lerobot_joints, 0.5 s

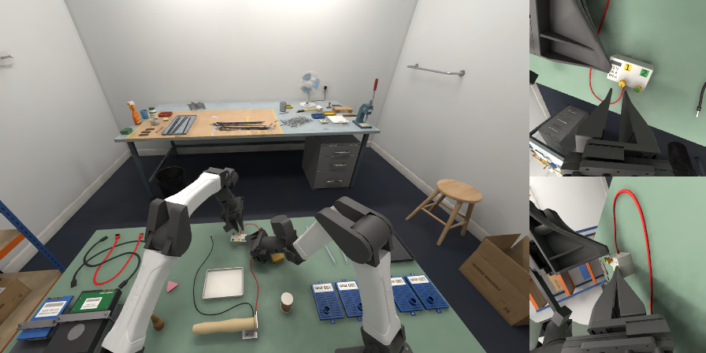R joints 32 26 133 -39 56 -108, 447 15 31, 32 85 -41, -13 -39 -91, 0. L joints 23 57 41 73 71 20, 484 45 39, 2 -35 -93, 9 93 -35, 19. Camera -72 -7 664, 82 -7 -56, -8 -100 0
{"right_j1.pos": 32.4, "right_j2.pos": 25.7, "right_j3.pos": 132.7, "right_j4.pos": -38.8, "right_j5.pos": 56.5, "right_j6.pos": -107.9, "right_grip.pos": 0, "left_j1.pos": 23.1, "left_j2.pos": 57.1, "left_j3.pos": 40.9, "left_j4.pos": 72.5, "left_j5.pos": 71.4, "left_j6.pos": 19.8, "left_grip.pos": 26}

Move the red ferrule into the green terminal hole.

{"right_j1.pos": 32.4, "right_j2.pos": 25.7, "right_j3.pos": 132.7, "right_j4.pos": -38.8, "right_j5.pos": 56.5, "right_j6.pos": -107.9, "right_grip.pos": 0, "left_j1.pos": 22.8, "left_j2.pos": 56.7, "left_j3.pos": 43.4, "left_j4.pos": 71.2, "left_j5.pos": 71.7, "left_j6.pos": 19.2, "left_grip.pos": 22}
